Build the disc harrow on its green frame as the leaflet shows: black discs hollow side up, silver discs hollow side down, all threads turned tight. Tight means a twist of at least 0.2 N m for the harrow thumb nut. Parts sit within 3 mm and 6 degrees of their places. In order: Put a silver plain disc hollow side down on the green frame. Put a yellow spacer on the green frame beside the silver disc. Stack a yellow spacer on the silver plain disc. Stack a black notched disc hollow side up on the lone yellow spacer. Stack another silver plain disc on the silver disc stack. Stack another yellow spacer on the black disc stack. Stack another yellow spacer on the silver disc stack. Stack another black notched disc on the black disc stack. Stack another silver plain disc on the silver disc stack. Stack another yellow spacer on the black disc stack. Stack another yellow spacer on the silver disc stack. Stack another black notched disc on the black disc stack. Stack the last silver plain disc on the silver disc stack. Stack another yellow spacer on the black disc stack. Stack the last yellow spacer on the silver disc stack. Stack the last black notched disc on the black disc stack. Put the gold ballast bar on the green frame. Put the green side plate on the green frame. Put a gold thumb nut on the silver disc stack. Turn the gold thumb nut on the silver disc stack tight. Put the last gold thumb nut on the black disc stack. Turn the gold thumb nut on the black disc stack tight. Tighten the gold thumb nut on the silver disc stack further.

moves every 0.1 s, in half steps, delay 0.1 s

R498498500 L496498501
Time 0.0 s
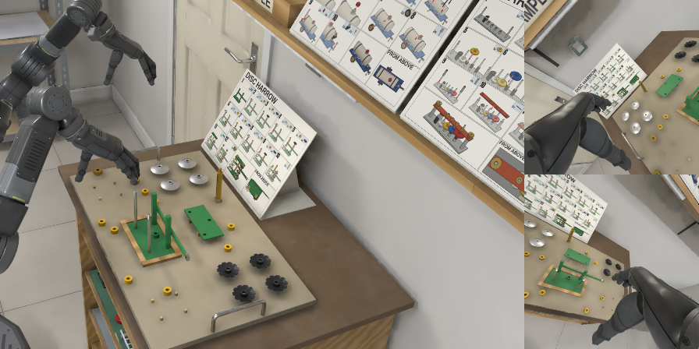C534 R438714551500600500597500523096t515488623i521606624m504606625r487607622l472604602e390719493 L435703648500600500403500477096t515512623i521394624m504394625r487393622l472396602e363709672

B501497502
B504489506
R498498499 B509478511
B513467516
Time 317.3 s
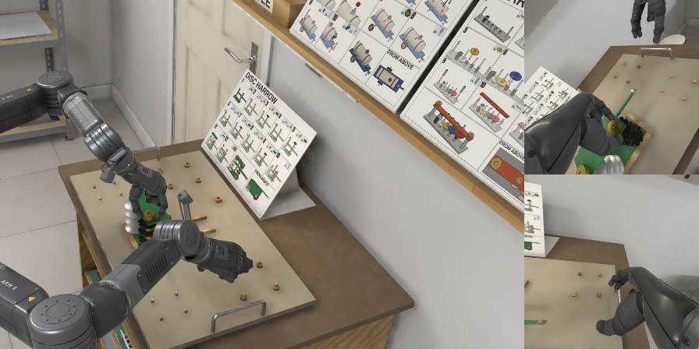C534 R505751523494591542599500513069t515505624i524589625m506589625r490541566l479539560e444705431 L459754570500600499401499483016t516475624i516433625m506455563r490457556l478459551e390709634

L498498500502388500500t499502501i499498501m500502509r500503507l501502506e557474412
L496500499500388502500i499501501m500502512r500503510l501502509e546446404
L496498501500390502500i499502500e539444400
L496496501502428501500t500497500i500501500
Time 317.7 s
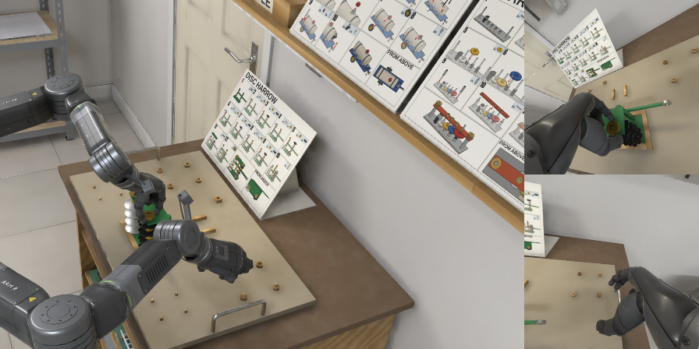C534 R505751523494591542599500513069t515505624i524589625m506589625r490541566l479539560e444705431 L459754570500600499438500422017t515477625i515432625m506457570r490460562l479461556e401702617

L496496499500476502500t500491499i500505499m500499500r501500500l501500500
L497498503500534500500t500487497i501510497m500500497r500500497l500500497
L497498503500582500500t501487497i502512497r500500497l501500497
L497498503500606500500m500500497r500500497
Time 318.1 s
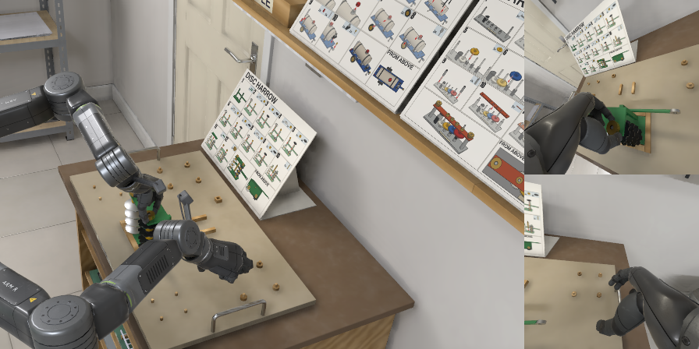C534 R505751523494591542599500513069t515505624i524589625m506589625r490541566l479539560e445705431 L459754570500600500455500411012t516472624i515435625m506456573r490460565l479461558e402699612

L496498501500614500500t500487496i502511497m500500497r500500497l501500498
L496498501500614500500i501510497m500500497l500500498e446520583
L499498502500612500500m500500497r500500497l500500498
L499498502498606499500t498488497m500500497r500499497l500500498
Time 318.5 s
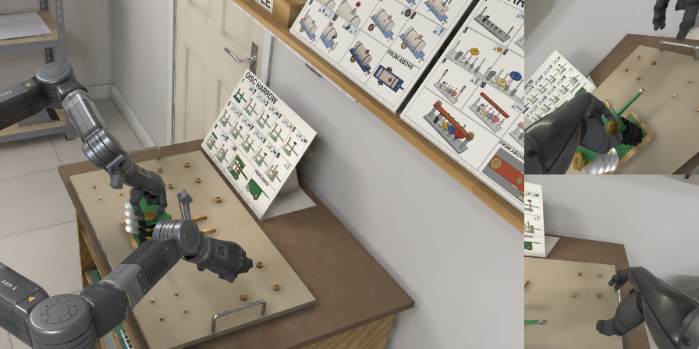C534 R505751524494591542599500513069t515505624i524589625m506589625r490541566l479539560e444705431 L459754569499600500405499470011t517472624i516436625m506456569r490460561l479461555e392701629

L499498502498598499500e464532546
L499498504498592499500m500500497r500499498l500499498
L499498504498588499500
L501498504500586498500
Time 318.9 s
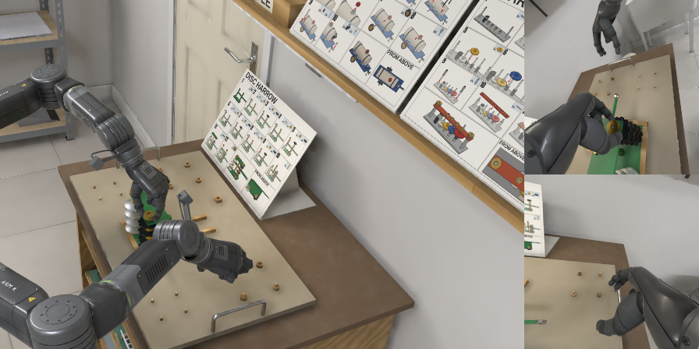C534 R505751523494591542599500513069t515505624i524589625m506589625r490541566l479539560e444706431 L459754569499600500413499549011t517472624i515436625m507456565r490459558l479460553e385708639

L500498502500590498500m500499498r500499499l500499499e523564484
L500498502498596499500e538586464
L500498502498580500500t499493499i501506499m500500499e537568458
Lt500499500i500501500m500501501r500501501l500501501
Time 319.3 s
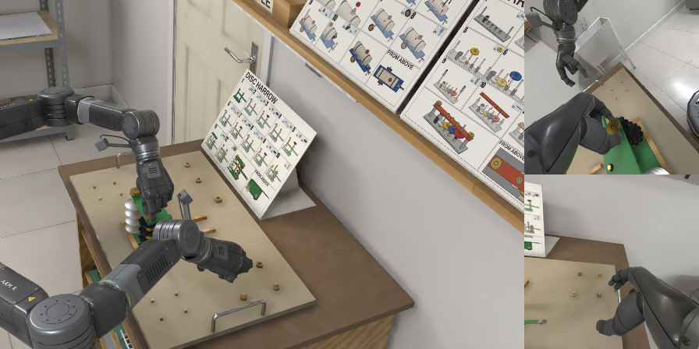C534 R505751523494591542599500513069t515505624i524589625m506589625r490541566l479539560e444705431 L459753570500600501455500589012t517472624i515436625m507455563r490458557l478459552e389721636

L498498500500490500500t500501500i500499500
L499500502500444500500t499501500i500498500
L499498502500416500500t499502500i500498500
L496496501500406498500i500498500
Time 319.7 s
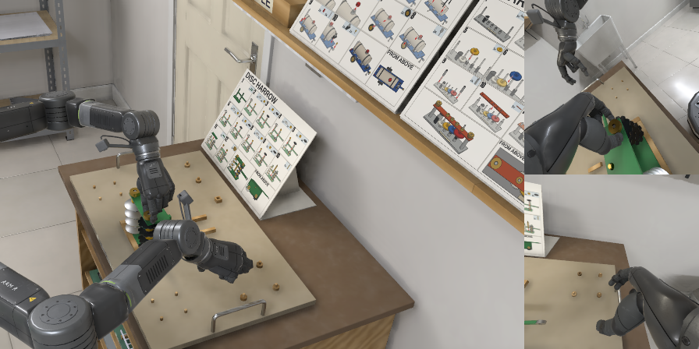C534 R505751523494591542599500513069t515505624i524589625m506589625r490541566l479539560e444705431 L459754570499600501445499584014t517474625i515433625m507456564r490459558l478460553e389723636

L496496499500406498500e488478511
L498498499498406499500t500502500i500498500m500500504r500500502l501500502
L498498499498404500500t499501500i500498500m500500506r500502503l500500503
L498498499500400500500m500500506r500501505l500501503
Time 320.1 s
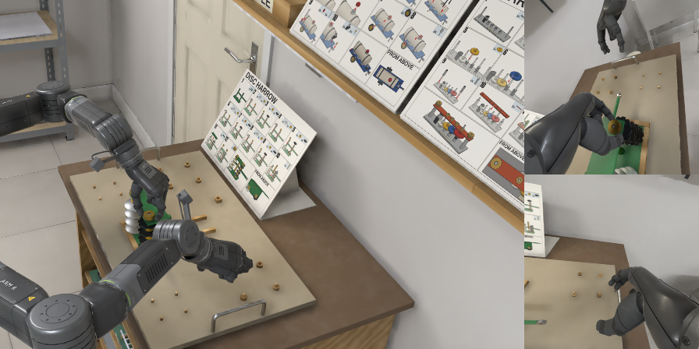C534 R505751523494591542599500513069t515505624i524589625m506589625r490541566l479539560e444705431 L459754570500600500404500529017t517476625i515431625m507457566r491459559l478460554e386718639

L500498500500394500500t499501500i500499500m500500506r500500504l500500502
L498498500500388500500t499501500r500500503l500500502
L498498499500388502500r500500502e556460418
L496498499500386502500t499494500i500504500m500500502r499499503l501501503e549426408
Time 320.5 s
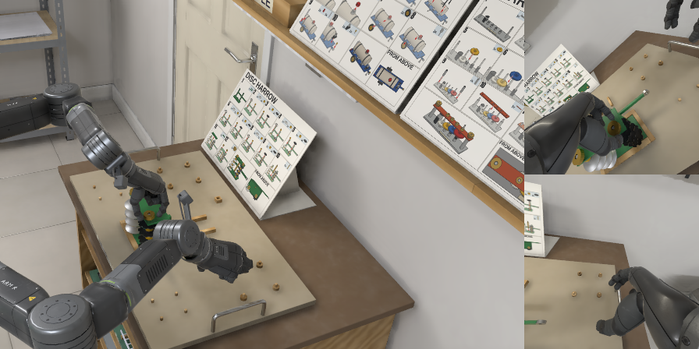C534 R505751523494591542599500513069t515505624i524589625m506589625r490541566l479539560e444705431 L459754570500600499412500452019t516477625i515430625m507457573r491460564l478460557e395714629

L496498501502388501500t499494500e540418402
L497496503502410501500i500504500e528452421
L497496503500456502500t500498499i499500500
L497498503500512500500t501494498i500505499m500500499r500500499l500500499e494480501
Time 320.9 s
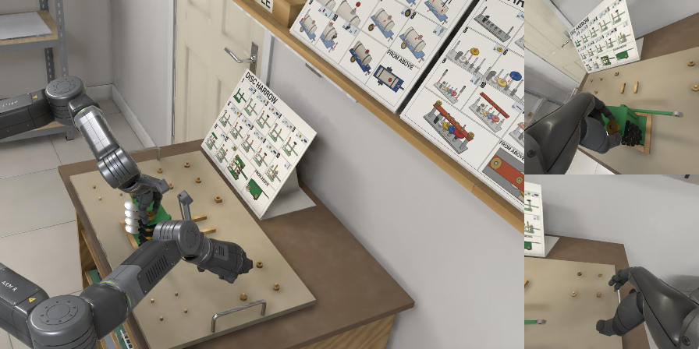C534 R505751523494591542599500513069t515505624i524589625m506589625r490541566l479539560e444705431 L459753569500600500465500406013t515473625i515433625m507457574r490460566l479461559e403701611

L497498503500564500500t501491498i501508498m500500497r500500497l500500497e473466540
L496496501500598500500t501493498i501506498l501500497
L496498501500612500500t499492498i501505499m500500497r500500497l501499497
L497498503500614500500t499490497i501506498m500500497r500500497l501499497
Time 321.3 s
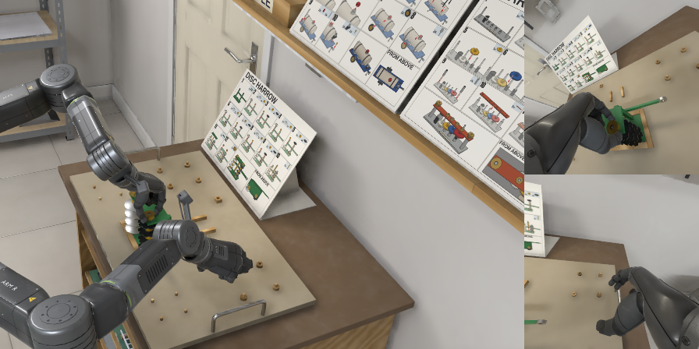C534 R505751523494591542599500513069t515505624i524589625m506589625r490541566l479539560e444705431 L459754569500600500431500428011t517472624i515435625m507457572r490460564l479461557e399697618

L497496503500614498500t498489497i501508498m500500497
L499496502500610498500t498488497i501509497m500500497r500500497l500500498
L499496504500600498500m500500497l500500498
L499496504498594499500m500500497r500499497l500500498
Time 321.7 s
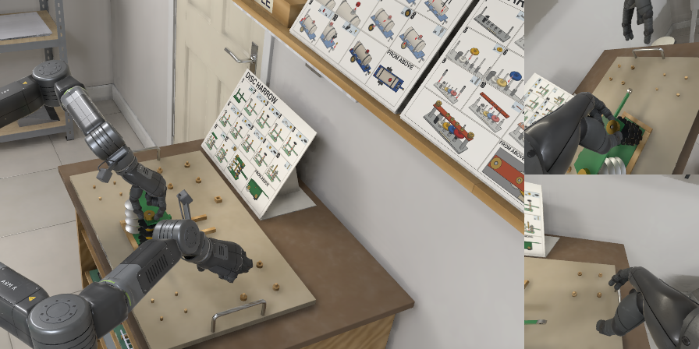C534 R505751523494591542599500513069t515505624i524589625m506589625r490541566l479539560e444705431 L459754569499600501401499511010t517471624i516435624m507457568r490460560l479460554e388703635

L501496504498590499500i501509498m500500497r500499497l500499498
L501496504498588499500
L501496504500588498500m500499498r500499498l500499499
L500498502500594498500e531574474
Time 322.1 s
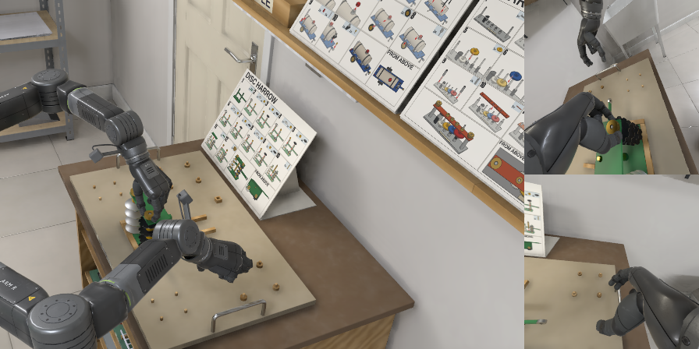C534 R505751523494591542599500513069t515505624i524589625m506589625r490541566l479539560e444705431 L459754570499600500423499563010t517471624i515435625m507457565r490459557l478459551e385711640

L500498502498592499500
L500498500496558499500t497489497i502510497m500499499r500498499l500499500
hold
L500498500500504498500
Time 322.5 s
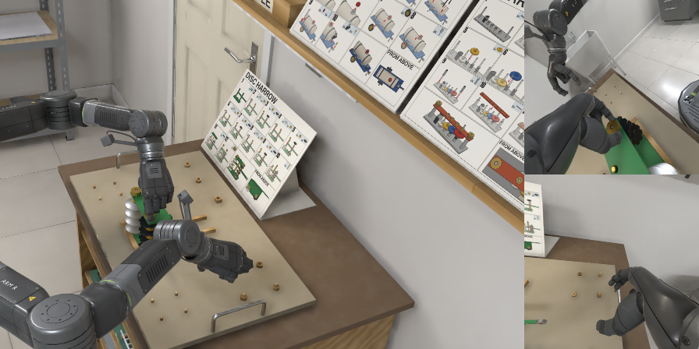C534 R505751524494591542599500513069t515505624i524589625m506589625r490541566l479539560e444705431 L459754570499600500471500596011t517471624i516435625m507455563r490457556l478458551e391722634

hold
L500498500t498492498i501507499
Lt499497499i500502499
Lt500501500i500499500
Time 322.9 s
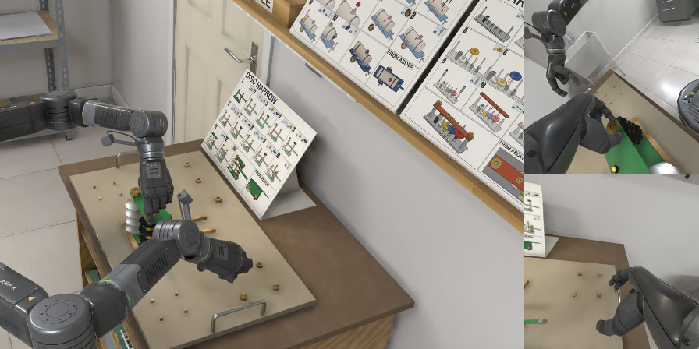C534 R505751523494591542599500513069t515505624i524589625m506589625r490541566l479539560e444705431 L459754570500600500472500596012t517472624i516435625m507455563r490457556l478458551e391722634

Lt500501500i500499500
Lt500501500i500498500
Lt499502500i500498500
Lt499503500i500496500
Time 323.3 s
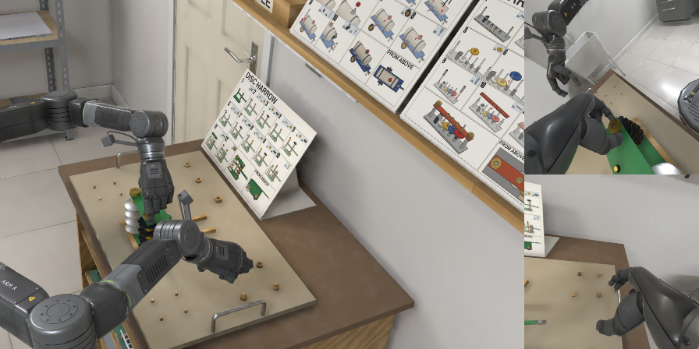C534 R505751523494591542599500513069t515505624i524589625m506589625r490541566l479539560e444705431 L459754570500600500472500596015t517474624i516433625m507455563r490457556l478458551e391722634

Li500498500
Lt499503500m500501503r500502502l500501502
Li499499500m500501506r500501504l500501503
Lt499502500i499498500r500502507l501502505
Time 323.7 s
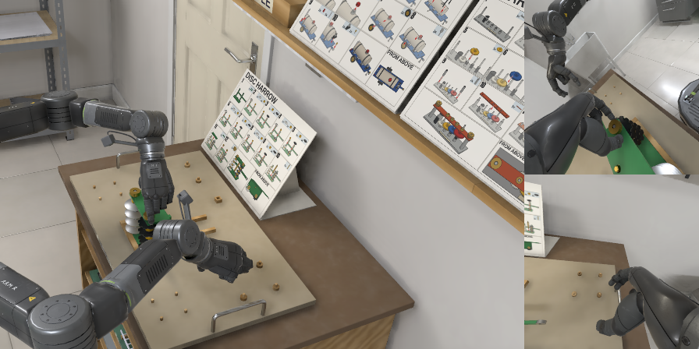C534 R505751523494591542599500513069t515505624i524589625m506589625r490541566l479539560e444705431 L459754570500600500472500596019t516477624i516430625m507456565r490458557l478459552e391722634

Lm499500506l501501503
Lm499500506r500500504l501502503
Lr500500502l501501503
Lm500500502r500500502
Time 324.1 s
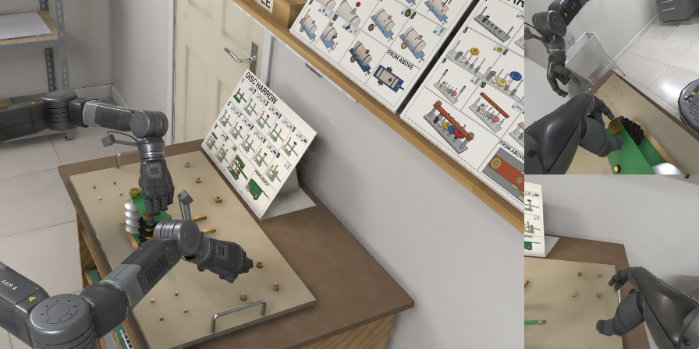C534 R505751523494591542599500513069t515505624i524589625m506589625r490541566l479539560e444705431 L459754570500600500472500596021t516479624i515428625m506456572r490459563l479460556e391722634

R498496500 L496496501m500500501l500500502
R498488500 L496490501r500501501
R496480501 L498480500r500501501l500500501
R487472507498494499500 L498472500
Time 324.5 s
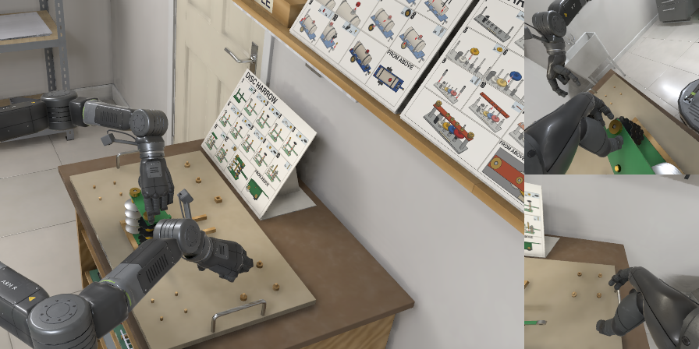C534 R505749523494591542599500513069t515505624i524589625m506589625r490541566l479539560e444705431 L459752570500600500472500596021t516479624i515428625m506457574r490459565l479461559e391722634

R477468516497488497500 L497468505
R464468529495480495500 L492468525498492500500
R451474545492472494500t500502500i500497500m500497500 L486470551495480503500i500499501
R447480552489466490500t500508500i500492500m500492500 L482474570493472504500
